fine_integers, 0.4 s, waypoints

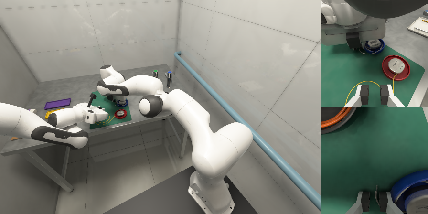R 824 -107 12, 0 0 -100, -71 -71 0, 13. L 674 0 98, 50 -74 -45, -83 -56 0, 16. Camera -90 -38 719, 66 -33 -67, -45 -89 0
82372,-10739,1231,29027,-12001,-4,1345,67422,1,9786,20540,-10961,12585,1606

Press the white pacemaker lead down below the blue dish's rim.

82395,-10763,1130,29010,-12007,-12,50,67338,52,9787,20538,-10964,12581,1606
